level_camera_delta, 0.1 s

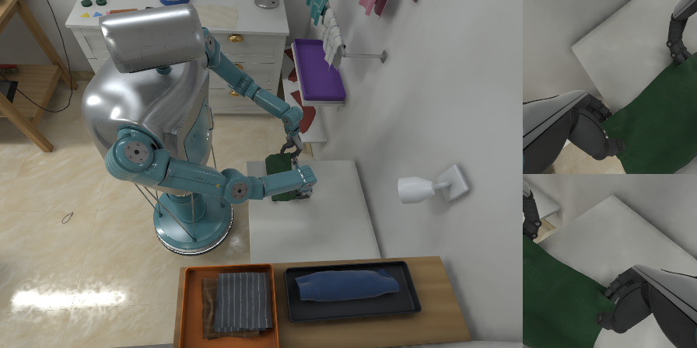R 222 1049 526, -47 87 10, 88 47 6, 32, tips 15 23 124, 21 71 125, 4 70 125. L 196 1049 728, -45 88 -16, -88 -46 -5, 33, tips 15 -23 124, 21 -71 125, 4 -71 125. Base. Camera 1079, 7 86 51, 100 -8 0

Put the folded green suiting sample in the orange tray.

R500499500500500500501t500499500i500500500m500501500 L500500500500500500499t500501500i500500500m500500500 B500500500
